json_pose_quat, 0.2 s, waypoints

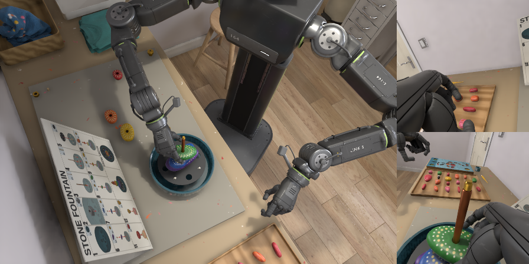R 528 0 158, -31 39 -87, 78 62 0, 44, tips 13 0 105, 13 77 105, 5 36 61, -8 34 52, -18 33 47. L 547 298 191, 39 -34 -86, -92 -24 -32, 21, tips 13 -16 91, 14 -62 91, 5 -36 62, -8 -34 55, -18 -33 50. Base. Camera 884 227 1068, -43 -21 -88, -55 83 7
{"right": {"position": [0.528, 0.000, 0.158], "rotation": [0.231, -0.419, -0.871, -0.112], "gripper": 0.044, "thumb": [0.013, 0.000, 0.105], "index": [0.013, 0.077, 0.105], "middle": [0.005, 0.036, 0.061], "ring": [-0.008, 0.034, 0.052], "little": [-0.018, 0.033, 0.047]}, "left": {"position": [0.547, 0.298, 0.191], "rotation": [0.007, 0.742, -0.615, 0.268], "gripper": 0.021, "thumb": [0.013, -0.016, 0.091], "index": [0.014, -0.062, 0.091], "middle": [0.005, -0.036, 0.062], "ring": [-0.008, -0.034, 0.055], "little": [-0.018, -0.033, 0.050]}, "base": [0.000, 0.000, 0.000]}

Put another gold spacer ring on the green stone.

{"right": {"position": [0.538, -0.025, 0.173], "rotation": [0.231, -0.417, -0.872, -0.112], "gripper": 0.043, "thumb": [0.012, 0.001, 0.105], "index": [0.013, 0.079, 0.106], "middle": [0.005, 0.037, 0.061], "ring": [-0.008, 0.034, 0.054]}, "left": {"position": [0.525, 0.248, 0.186], "rotation": [0.007, 0.743, -0.614, 0.267], "thumb": [0.013, -0.017, 0.091], "index": [0.014, -0.061, 0.091], "middle": [0.005, -0.036, 0.061], "little": [-0.017, -0.033, 0.049]}}
